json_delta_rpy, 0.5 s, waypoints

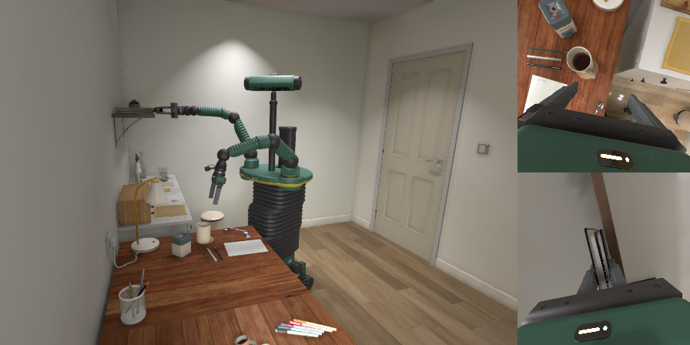R 604 -627 699, 90 -44 0, 2 3 -100, 25. L 661 110 211, 22 -10 -97, -42 -91 0, 110. Base. Camera 1615 1393 724, -70 -68 -22, -70 72 2

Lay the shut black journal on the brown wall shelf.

{"right": {"position": {"x": -1.4, "y": 1.4, "z": -6.0}, "rotation": {"roll": -0.2, "pitch": -0.4, "yaw": 0.2}, "grip": 0.00}, "left": {"position": {"x": -1.4, "y": 0.9, "z": 0.9}, "rotation": {"roll": 0.0, "pitch": -0.1, "yaw": 0.0}}, "base": {"forward": 0.1, "left": 0.1, "turn_left": 0.0}}
